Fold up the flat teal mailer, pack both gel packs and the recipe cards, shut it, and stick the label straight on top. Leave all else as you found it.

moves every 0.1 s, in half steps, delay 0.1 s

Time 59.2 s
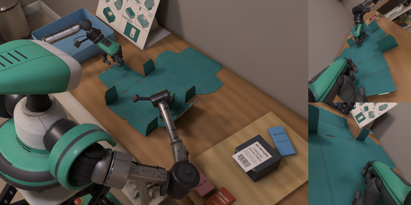C550 R489791488501600502510498599029t515517607i516578608m506544574r490540566l478539560e505747380 L435778547512599493414514548027t516482606i516423607m506457574r490460566l479461560e337740525

L501566502t500501500
L520548484
L536524468
L542488460
L543450462
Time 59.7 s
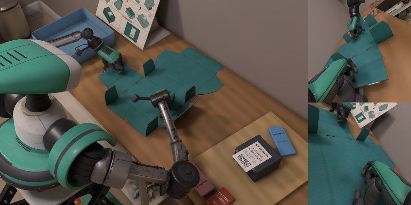C550 R489792488501600502510498599029t514517607i516578608m506544574r490540566l478539560e505747380 L436790545512599493414514548028t516483607i516423607m506457574r490460566l479461560e339744524

L538422466
L538412466
L543410462
L550416456e536480516
Rt501497502 L556428450
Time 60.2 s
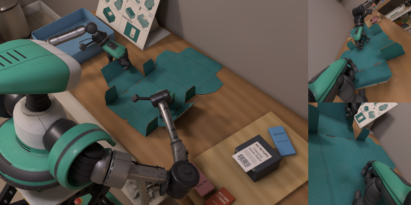C550 R489791488501600502510498599029t514517607i516578608m506544574r490540566l478539560e505747380 L445773537513599493413514548029t516484607i516423607m506457574r490460566l479461560e343741526

L564442441
L570458435
L575474430
L575490430
L577508429500500500500
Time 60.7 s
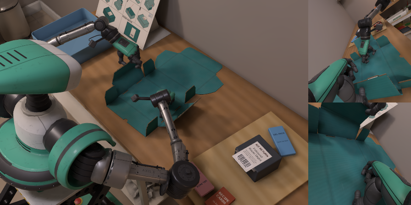C550 R489791488501600502510498599029t514516607i516578608m506544574r490540566l478539560e505747380 L462759520512599493413514548029t516484607i516423607m506457574r490460566l479461560e360740528

L548500457
L497474505e497484505
L448456536502502499500
L421466530500506500500
L415494500501512502500
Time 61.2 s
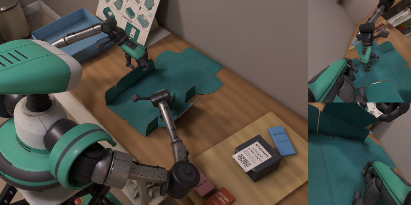C550 R489791488501600502510498599029t515516607i516578608m506544574r490540566l478539560e505747380 L466754515512599494414514549029t516483607i516423607m506457574r490460566l479461560e362738529

Rt501498502 L415522473503514503500
L418544456507514504500
L421556446512514507500
L424560447515512508500
L428562446517512508500
